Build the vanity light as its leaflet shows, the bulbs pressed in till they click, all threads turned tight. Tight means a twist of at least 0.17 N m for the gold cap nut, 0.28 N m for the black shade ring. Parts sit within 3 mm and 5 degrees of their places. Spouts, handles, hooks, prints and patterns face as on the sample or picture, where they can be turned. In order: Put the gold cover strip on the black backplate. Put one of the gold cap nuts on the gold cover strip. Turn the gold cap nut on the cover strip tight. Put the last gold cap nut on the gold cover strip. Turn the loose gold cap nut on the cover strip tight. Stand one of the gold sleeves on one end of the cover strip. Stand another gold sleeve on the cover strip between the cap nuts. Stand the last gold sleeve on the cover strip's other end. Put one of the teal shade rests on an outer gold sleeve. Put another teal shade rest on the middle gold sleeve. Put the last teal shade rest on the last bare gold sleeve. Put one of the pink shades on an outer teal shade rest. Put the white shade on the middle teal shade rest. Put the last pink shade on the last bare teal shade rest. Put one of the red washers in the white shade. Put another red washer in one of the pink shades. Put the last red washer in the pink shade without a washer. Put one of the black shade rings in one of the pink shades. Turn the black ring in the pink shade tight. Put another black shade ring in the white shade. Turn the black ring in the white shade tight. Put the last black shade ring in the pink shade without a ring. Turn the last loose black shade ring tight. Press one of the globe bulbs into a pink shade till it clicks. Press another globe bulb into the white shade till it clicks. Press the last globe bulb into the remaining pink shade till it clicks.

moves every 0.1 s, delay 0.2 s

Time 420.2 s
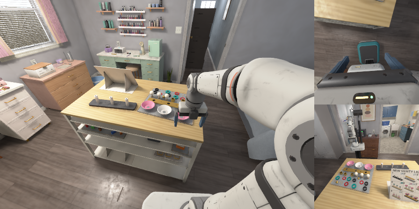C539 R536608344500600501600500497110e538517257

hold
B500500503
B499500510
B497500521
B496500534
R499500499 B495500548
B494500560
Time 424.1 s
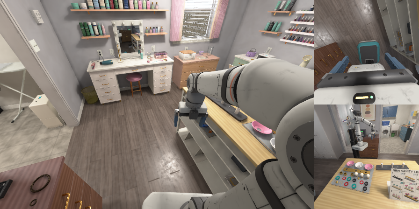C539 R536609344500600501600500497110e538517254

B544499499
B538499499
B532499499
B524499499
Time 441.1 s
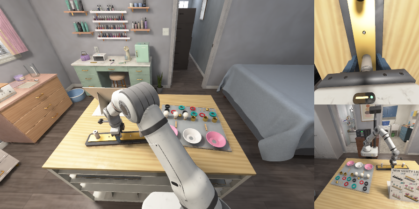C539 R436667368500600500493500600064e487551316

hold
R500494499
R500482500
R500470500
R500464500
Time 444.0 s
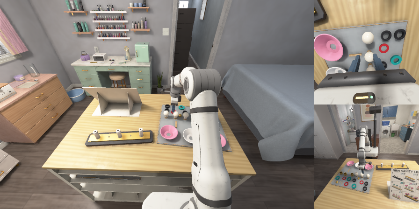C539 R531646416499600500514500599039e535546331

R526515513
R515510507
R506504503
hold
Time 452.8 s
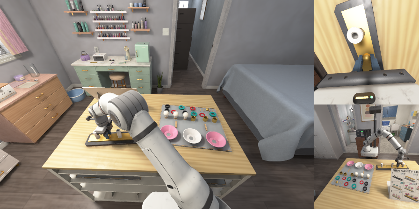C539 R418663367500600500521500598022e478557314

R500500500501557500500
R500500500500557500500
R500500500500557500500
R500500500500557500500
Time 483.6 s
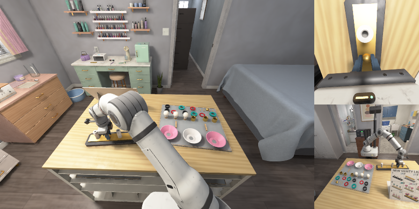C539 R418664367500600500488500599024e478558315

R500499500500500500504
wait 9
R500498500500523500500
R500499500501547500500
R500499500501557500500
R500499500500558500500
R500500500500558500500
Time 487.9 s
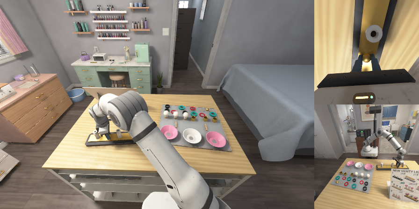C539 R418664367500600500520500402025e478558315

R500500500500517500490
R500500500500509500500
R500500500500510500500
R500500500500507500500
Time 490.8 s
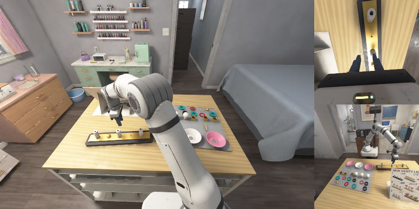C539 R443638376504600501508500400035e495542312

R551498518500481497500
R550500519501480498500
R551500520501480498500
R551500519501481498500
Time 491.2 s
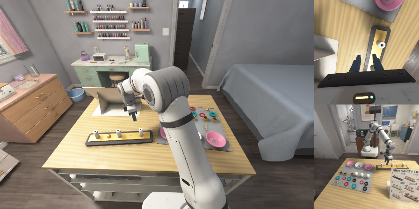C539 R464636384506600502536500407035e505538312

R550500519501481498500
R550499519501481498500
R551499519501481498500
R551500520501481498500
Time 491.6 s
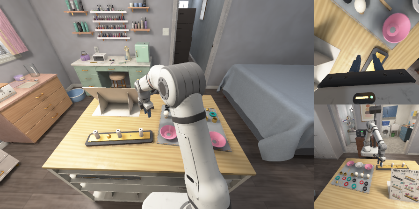C539 R488636394508599507564500423035e516535314

R550500520502480499500
R550500519502480499500
R550499519502481498500
R550500519502481498500
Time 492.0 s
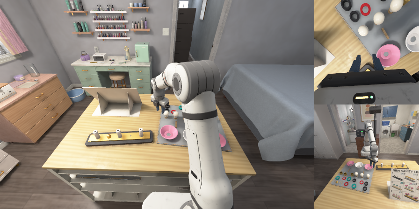C539 R507637401507599511581501441035e523535316

R550500519502481499500
R550500520502481499500
R550500520502481499500
R549500519502480499500
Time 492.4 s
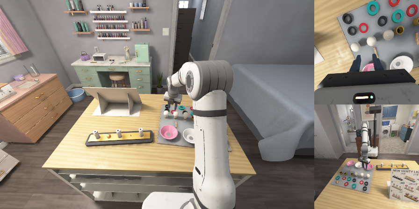C539 R529636409505599515594501466035e532535318

R549499519502480500500
R550500519502481500500
R550500519502481499500
R549500519502481499500
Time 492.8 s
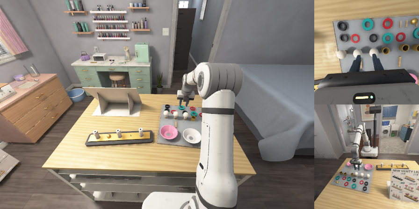C539 R550636418500598519600501494035e542538323

R549501519502480500500
R549503519502480501500
R547508518502481501500
R545512517503481500500
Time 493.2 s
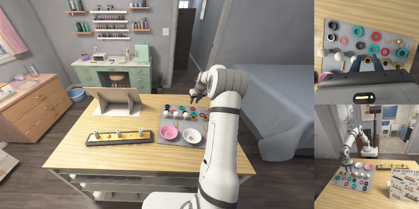C539 R571637426495598521597500523035e553545329

R543518517503481500500
R542522516502481501500
R541527515502481501500
R539530514502481501500
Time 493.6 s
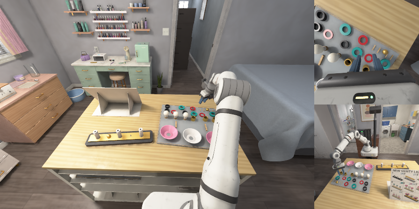C539 R590643434488597521587500549035e565557337

R535528513502483501500
R529523511501486501500
R519515507501491500500
R509508504501495500500
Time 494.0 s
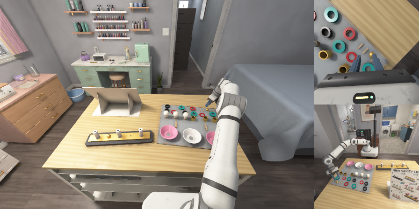C539 R607655440480596518570501572035e580584346

hold
R501500500
hold
hold
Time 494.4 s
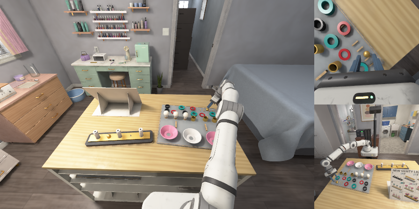C539 R609658441479596518566500575035e581590347

hold
hold
R497505502500493500500
R495512503500488500500
R496521503500490500500
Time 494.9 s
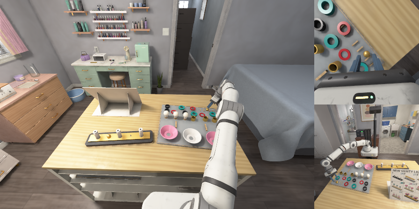C539 R609658441479596518564500577035e582591348

R498523502
R499518501
R499512500
hold
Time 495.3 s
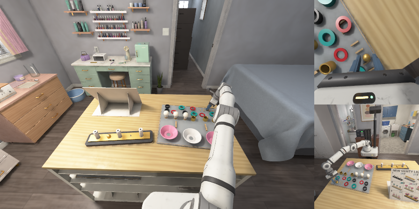C539 R608667442477596516557500582035e582599349

hold
hold
R500500500500500500483
hold
hold
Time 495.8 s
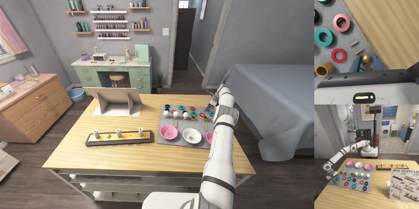C539 R608668442477596516557500582035e582599350

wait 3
R500499500500500500492
hold
hold
R500500499
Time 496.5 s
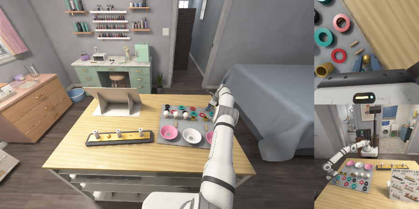C539 R608668442477596516557500582024e582599350

hold
hold
R500489500
R499477500
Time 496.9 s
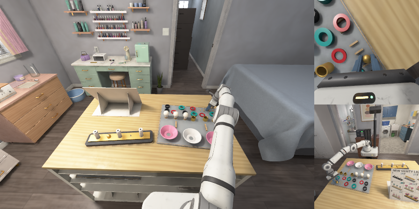C539 R608668442477596516557500582024e582599350

R494471497500502500500
R486472494500503500500
R474471490500505500500
R464470486500507500500
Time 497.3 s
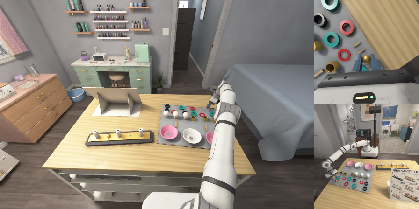C539 R606659441477596516558500581024e581594349

R456474483500508500500
R453480483499508500500
R450488484499508500500
R449493486499508500500
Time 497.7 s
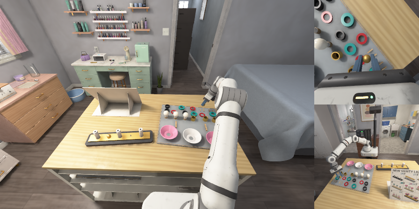C539 R588647435480596519568500574024e569564340

R448497486500508500500
R448499485500508500500
R448499484500508500500
R449499484500507500500
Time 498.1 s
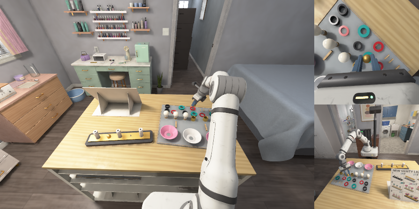C539 R568646429482596521575500566024e560554336

R449500483500507500500
R449500482500508501500
R450499481500508501500
R450499481500508500500
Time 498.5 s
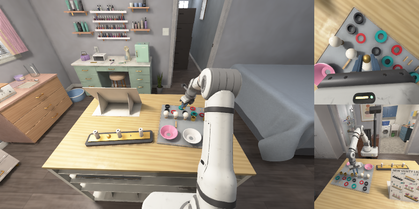C539 R547646422485596523582499557024e548545329

R450499480499508500500
R450499479499507500500
R452500478500507500500
R452500477500508500500
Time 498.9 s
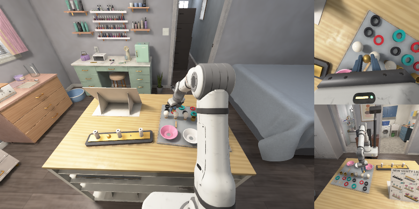C539 R525646414488596524588500547024e538539323

R452500476500508501500
R452499476500508501500
R453499474500508500500
R453499474500508500500
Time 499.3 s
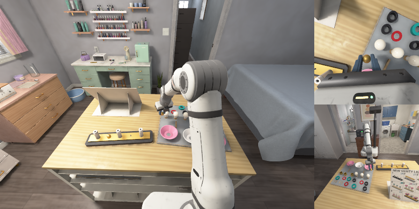C539 R502646403491596526594500535024e526534315

R453500473500508500500
R454500472500508501500
R454499472500508501500
R454499472499508500500
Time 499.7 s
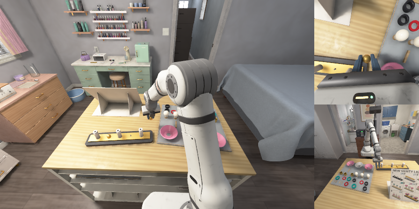C539 R485646393494596527597499525024e519532311

R454500472499508500500
R455501473500507500500
R462500476500506500500
R469500480500506501500
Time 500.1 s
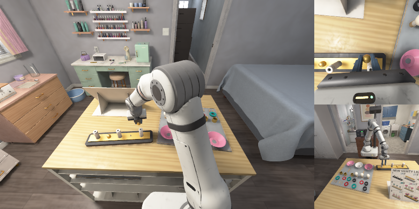C539 R463646379497596528599499512024e508532304

R480500488500504501500
R490499494
R496499498
hold
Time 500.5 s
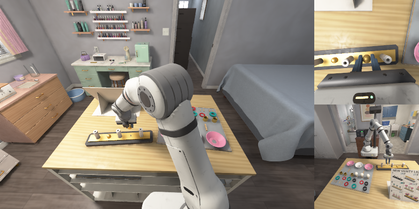C539 R454646373498596528600500507024e503533302

hold
hold
R502509495
R502519491
R501527492
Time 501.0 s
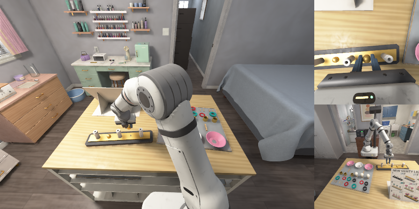C539 R453646373498596528600500507024e503533302

R501530496
R501525499
R501518500
R500511500
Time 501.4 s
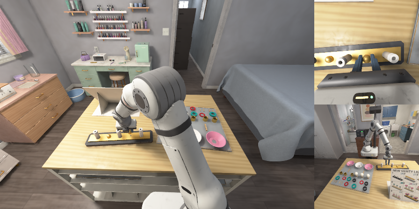C539 R454658370498596528600500507024e499537306

R500508500
R500504500
hold
hold
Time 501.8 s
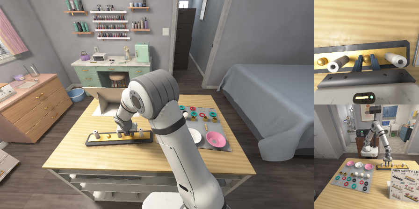C539 R454662370498596528600500507024e498538307

R500500499500501500510
R500500499500501500508
hold
hold
hold
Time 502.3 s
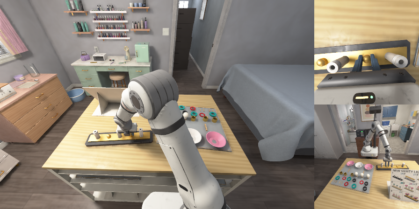C539 R454662370498596528600500506025e497538307

hold
R501500500497500500500
R501500500491500499500
R501501499485500499500
R500502498483500499500
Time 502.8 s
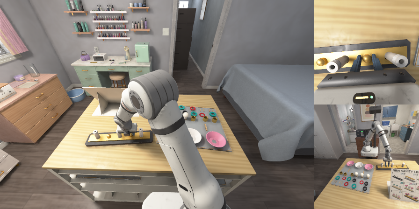C539 R454662370498596526600500506032e497538308

R500501498486500499500
R499500498490500500500
R499500499494500500500
hold
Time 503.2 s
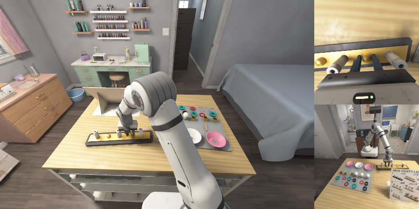C539 R454663369500600503600500506032e497543314

hold
hold
hold
hold
R501500500500496500500
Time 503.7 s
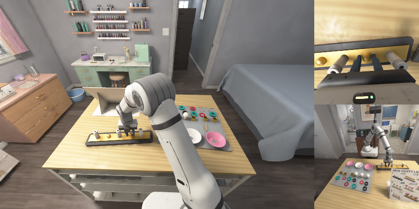C539 R454663369500600500600500506032e497543315

R501500500500478500500
R500500500500459500500
R500499499500449500500
R500499499500447500500
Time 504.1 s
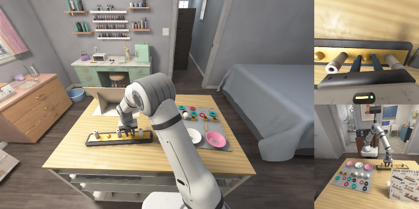C539 R454663369500600500596500527032e497543315

R500500500499446500500
R500500500499446500500
R500500500500447500500
R500500500500447501500
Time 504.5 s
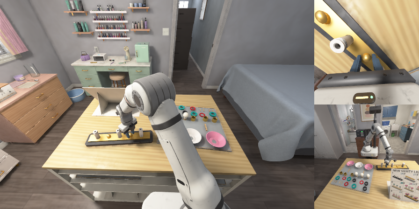C539 R454663369500600500549500587032e497543315

R500500500500446500500
R500500500500446500500
R500499500500446500500
R500500500499447500500
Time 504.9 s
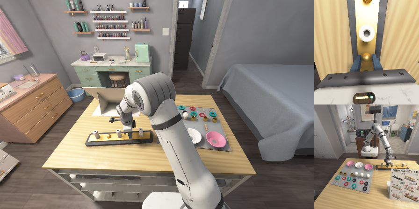C539 R454663369500600500473500596032e497543315

R500500500499447500500
R500500500500447500500
R500499500500446501500
R500500500500446501500
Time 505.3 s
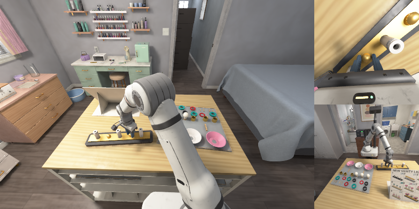C539 R454663369500600500413501550032e497543315

R500500500500447500500
R500500499500450500500
R500499499500468500500
R501500500500488500500
